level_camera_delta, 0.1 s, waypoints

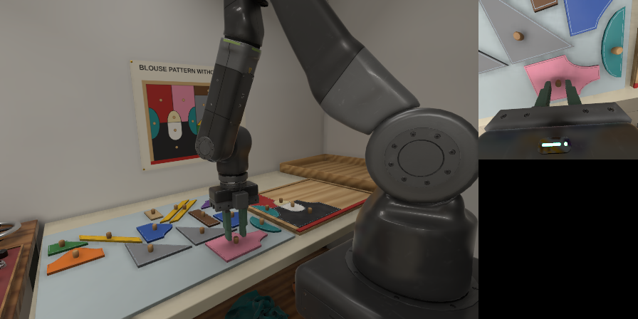R -21 287 563, 0 100 0, 90 1 44, 28. Base. Camera 1128, -1 18 98, 100 4 0

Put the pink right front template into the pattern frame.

R500508500 B500500500
